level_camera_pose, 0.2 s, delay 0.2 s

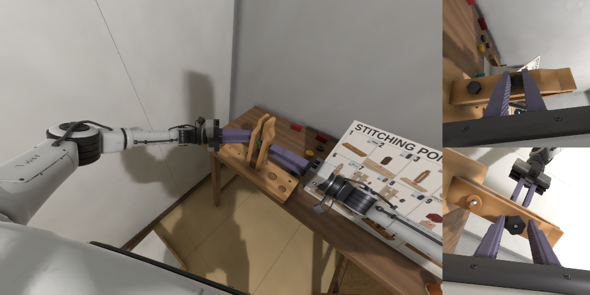R 187 397 352, -72 0 69, -24 -94 -25, 43. L 111 397 431, 100 1 1, 1 -100 -1, 22. Base. Head 15 47. Camera 562, 0 73 68, 100 0 0
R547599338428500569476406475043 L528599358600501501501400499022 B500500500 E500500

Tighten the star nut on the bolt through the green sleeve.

R547599338428500569476406475022 L528599358600501501501400499000
